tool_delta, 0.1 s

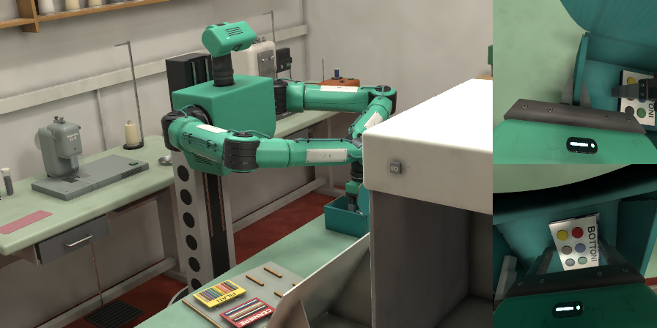R 288 824 1830, 0 100 0, -69 0 -72, 94. L 384 819 1933, 44 79 -42, -68 -1 -73, 9. Base. Camera 1650, -3 32 95, 100 8 0

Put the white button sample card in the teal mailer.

R501501491501500499499 L496500507500505499491 B500500500
